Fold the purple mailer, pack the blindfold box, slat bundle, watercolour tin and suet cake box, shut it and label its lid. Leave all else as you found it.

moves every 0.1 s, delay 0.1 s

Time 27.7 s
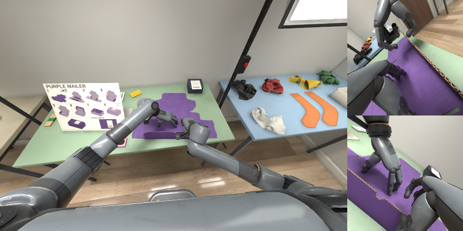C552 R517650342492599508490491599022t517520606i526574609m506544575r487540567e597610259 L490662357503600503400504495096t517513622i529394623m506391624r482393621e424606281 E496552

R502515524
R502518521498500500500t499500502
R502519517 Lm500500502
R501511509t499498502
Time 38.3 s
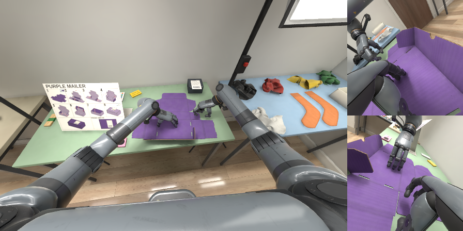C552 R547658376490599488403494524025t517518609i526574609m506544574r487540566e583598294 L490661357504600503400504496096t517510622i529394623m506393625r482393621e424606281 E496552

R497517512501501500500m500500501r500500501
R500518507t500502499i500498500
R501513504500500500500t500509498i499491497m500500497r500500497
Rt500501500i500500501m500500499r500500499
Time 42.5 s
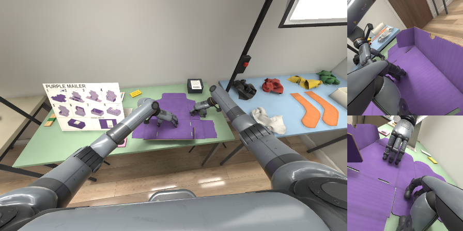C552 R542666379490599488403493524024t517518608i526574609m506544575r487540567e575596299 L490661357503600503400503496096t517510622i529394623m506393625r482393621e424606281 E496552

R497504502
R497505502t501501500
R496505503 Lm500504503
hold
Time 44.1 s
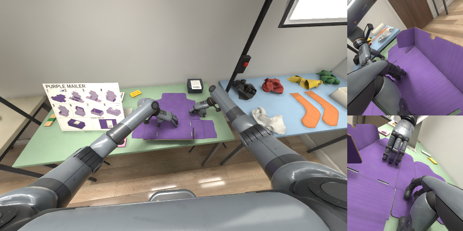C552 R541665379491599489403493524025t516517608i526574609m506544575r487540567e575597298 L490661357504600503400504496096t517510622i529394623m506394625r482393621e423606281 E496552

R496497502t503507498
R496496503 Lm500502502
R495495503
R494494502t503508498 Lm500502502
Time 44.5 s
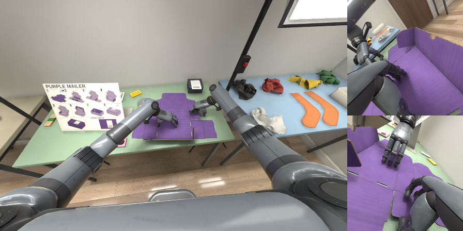C552 R541662379491599489403493524025t517518608i526574609m506544575r487540567e576597298 L490661357504600503400504496096t517510622i529394623m506393625r482393621e423606281 E496552

R494494502
R493494502 Lm500502502
R492493502
R490492503
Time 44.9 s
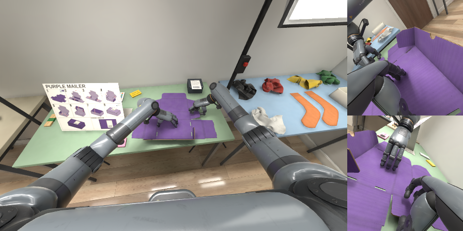C552 R540659379491599489403493524024t517518607i526574609m506544575r487540567e578597297 L490661357503600503400503496096t517510622i529394623m506393625r482393621e423606281 E496552

R488492503t503507499
R485493502
R484495501
R481497501500500501500t502506501 Lm500502502
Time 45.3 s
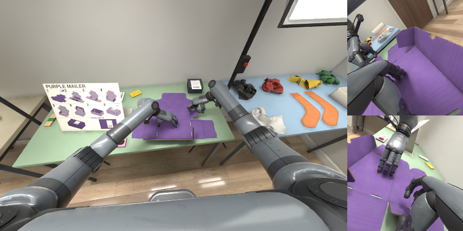C552 R537654379491599489403494524022t518520606i526574609m506544575r487540567e578597297 L490661358503600503400503495096t517510622i529394623m506393624r482393621e423606281 E496552

R478500500501500500500
R475503500502500500500t501503502
R475507500501500500500
R477510500501500500500t500497503
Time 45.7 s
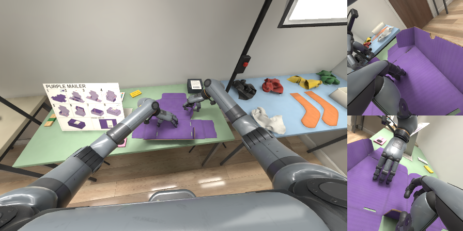C552 R527650379491599492403493523015t519527605i526574609m506544575r487540567e576599296 L490661358503600503400503495096t517510622i529394623m506393624r482393621e424606282 E496552

R478512501501500500500t499494504
R479514501502501500500t499493504 Lm500503503
R480512503t499494502 L498521498
R482515502501500500500t499495502
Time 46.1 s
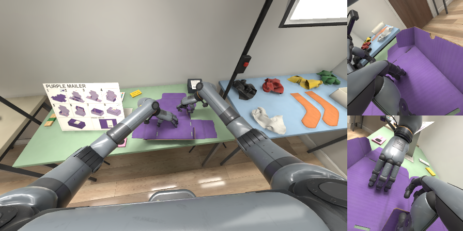C552 R518653378492599494403493524020t519522608i526574609m506544575r487540567e573601295 L490661357503600503400503496096t517509622i529394623m506392624r482393621e424605281 E496552

R485518503t499497501
R488521503t499499500
R490522503t499500499 L498521498
R493518503
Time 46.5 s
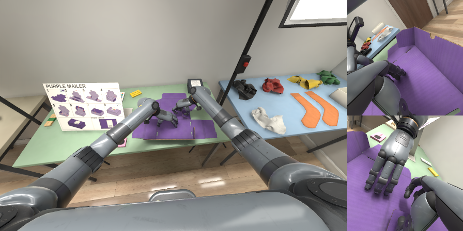C552 R511660378492600495403493524025t517517610i526574609m506544575r487540567e567602296 L490661357503600503400503496096t517510622i529394623m506393624r482393621e424606281 E496552

R497510503t499501499
R503498503t500501499
R509487503t500502499 Lm500503503
R516480504
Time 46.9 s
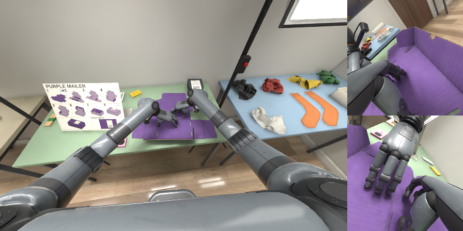C552 R510662378492600495403493524025t517518608i526574609m506544575r487540567e566602296 L490661357503600503400503496096t517510622i529394623m506393624r482393621e424606281 E496552

R521481503
R525486503498500501500
R528491504496500501500
R528494504
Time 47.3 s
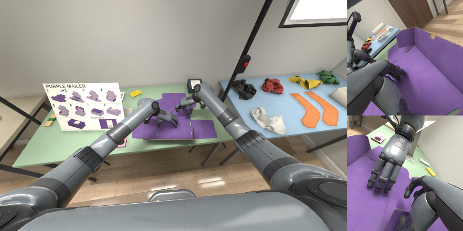C552 R518653378491599495403493524023t517519608i526574609m506544575r487540567e573601295 L490661357503600503400503496096t517510622i529394623m506393625r482393621e424606281 E496552

R527495505498499499500
R522491505499498497500
R515482506501497494500
R506477505502493494500
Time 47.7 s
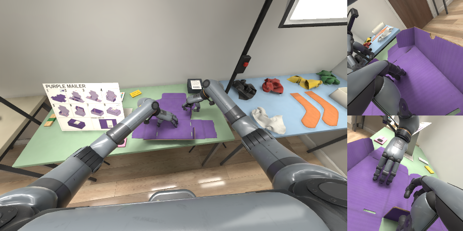C552 R529649379493599492403495522023t517519608i526574609m506544575r487540567e578599296 L490661357503600503400503496096t517510622i529394623m506393625r482393621e424606281 E496552

R499477502500488497500
R497484502499488499500
R498494503
hold
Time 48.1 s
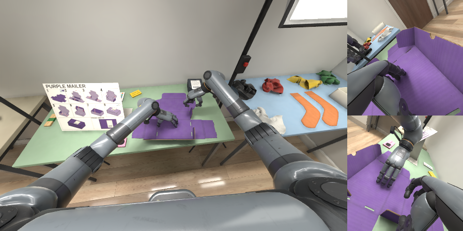C552 R530638379500600494400500508023t517519608i526574609m506544575r487540567e579594299 L490661357503600503400503496096t517510622i529394623m506393625r482393621e424606281 E496552

hold
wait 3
R500505503
hold
hold
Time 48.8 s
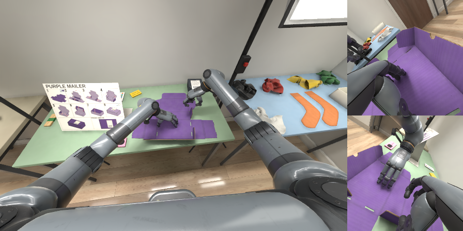C552 R530639379500600494400500507023t517519608i526574609m506544575r487540567e578594299 L490661357503600503400503496096t517510622i529394623m506393625r482393621e424606281 E496552

Lm500503502
hold
hold
hold
Lt501498501
hold
hold
hold
Lm500502503
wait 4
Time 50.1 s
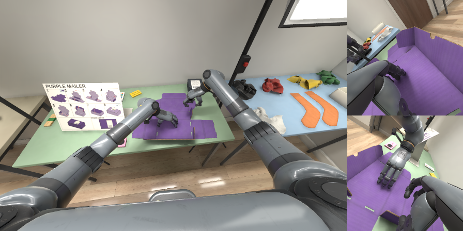C552 R530639379500600494400500507023t517519608i526574609m506544575r487540567e578594299 L490661357503600503400503496096t518510622i529394623m506393624r482393621e424606281 E496552

hold
Rt500498503i500503505m500500504r500500501
Rt500491512i501513514m500504521r500499513
Rt500478515i502525515m500525542r500508537
Rt500473511i502527508m500549543r497544552
Rt500478503m500558528r495561541
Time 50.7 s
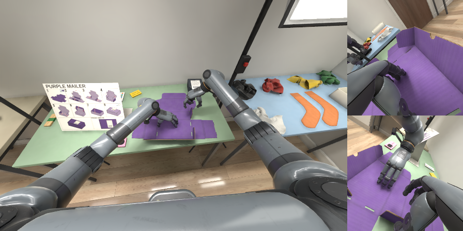C552 R530639379500600494400500507053t517505622i528594624m506554607r487541592e578594299 L490661357503600503400503496096t518509622i529394623m506393624r482393621e424606281 E496552

Ri501507499r496553518
Rt500495499m500521501r497531501
Rm500507499r499514498 Lt500499500
hold
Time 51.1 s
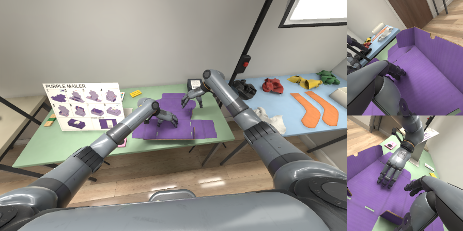C552 R530639379500600494400500507096t516487622i529606623m506606625r482604622e578594299 L490661357503600503400503496096t518509622i529394623m506393624r482393621e424606281 E496552

hold
Re496502500 Lm500502502
Re489507499
Re484511498
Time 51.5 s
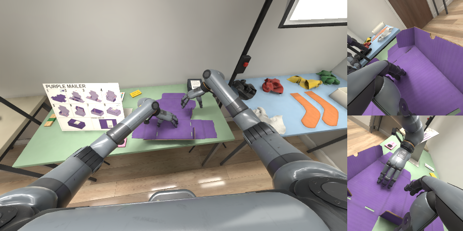C552 R530639379500600494400500508096t516487622i529606624m506607624r482607621e576595299 L490661357503600503400503496096t517510622i529394623m506393624r482393621e424606281 E496552

R500503503
Re493504500
hold
hold
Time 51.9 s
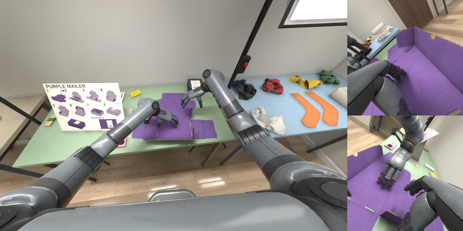C552 R530639379500600494400500508096t516487622i529606624m506607624r482607621e573598298 L490661357503600503400503496096t517510622i529394623m506393624r482393621e424606281 E496552

R501503503499500500500 Lm500501503
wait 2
Rt500502501i500498501m500497500r500497500
R501504504
R501505504t500504501
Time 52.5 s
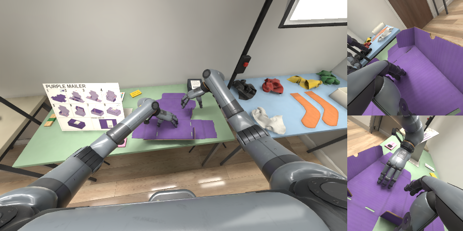C552 R530639379500600493400500508096t517488622i529605624m506606624r482605621e573598299 L490661357503600503400503496096t517510622i529394623m506393625r482393621e424606281 E496552

R500506503i500499500m500498500r500497500
R500506503t500508502i500496501m500496500r500495500
R501506503500499500500t500505501i499495500m500495500r500496500
R501507504t500503501i500497501m500499500r500495500
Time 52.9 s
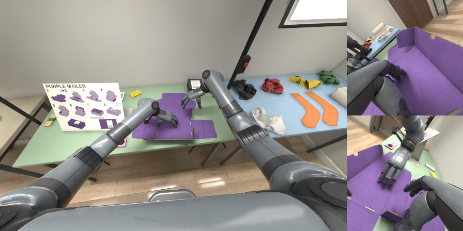C552 R530640379500600493400500507092t517493624i529602625m506602624r483601621e573598299 L490661357503600503400503496096t517509622i529394623m506393625r482393621e424606281 E496552

R500507504t500507501i500495501m500499500r500496500
R500506503t500501500i500496500m500495500
R500506503i500497499r500496500
R501507503t500500499i500498499m500495500r500496500 Lm500501502
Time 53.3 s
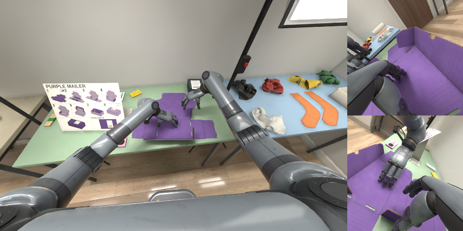C552 R530642379500600494400500507082t517498624i528595625m506598624r483596621e572598299 L490661357503600503400503496096t517509622i529394623m506393625r482393621e424606281 E496552

R501507503t500505499i500497500m500495500r500496500
R501507503t500507499i499495500m500495500r500496500
R500508503t500502499i500495500m500495500r500496500
R500508503499499500500t500504500i500496500m500495500r500496500
